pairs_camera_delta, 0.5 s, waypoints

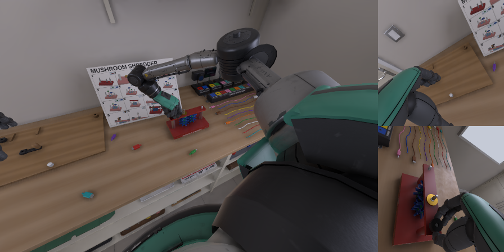R -81 -51 599, -3 68 74, 100 7 -3, 18, tips 13 31 124, 24 66 126, 6 62 124, -10 41 57, -21 40 52. L -440 28 300, -2 68 74, 60 60 -53, 96, tips 15 12 123, 21 -106 124, 4 -106 125, -13 -107 122, -28 -104 102. Base. Head -37 46. Camera 528, 2 -68 -74

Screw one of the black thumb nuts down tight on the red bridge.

R: position x=-3 y=-3 z=+3 rotation rx=-1.6 ry=+41.2 rz=+45.3 grip=-15 thumb thumb_x=+4 thumb_y=+9 thumb_z=-2 index index_x=-1 index_y=-7 index_z=-2 middle middle_x=+0 middle_y=-1 middle_z=+0 ring ring_x=+0 ring_y=+0 ring_z=+0 little little_x=+0 little_y=+1 little_z=-1 | L: position x=+1 y=-1 z=+0 | base forward=+0 left=+0 turn_left=+0.0 | head pan=-0.1 tilt=-0.1
